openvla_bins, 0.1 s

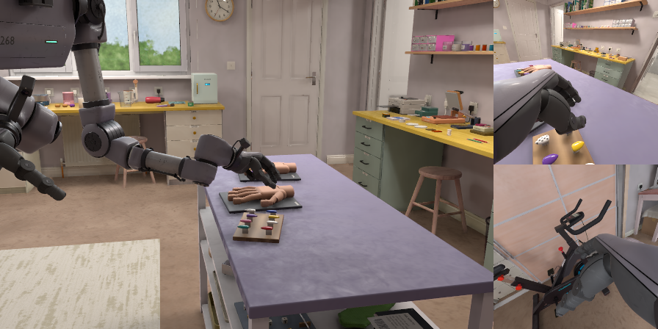R -293 55 574, 70 69 -19, -48 26 -84, 96, tips 15 -12 123, 26 105 124, 5 106 125, -16 106 122, -40 102 103. L 78 48 1284, 69 71 13, -26 41 -87, 28, tips 15 -25 124, 22 -68 125, 5 -68 125, -11 -40 65, -27 -38 59. Base. Camera 489, 0 -97 -24

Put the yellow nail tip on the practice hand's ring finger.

128 128 128 128 128 128 255 128 128 128 128 128 128 128 128 128 128 128 128 128 128 128 129 138 128 129 116 148 82 128 128 128 128 128 128 128 128 128 128 128 128 128 128 128 128 128 128
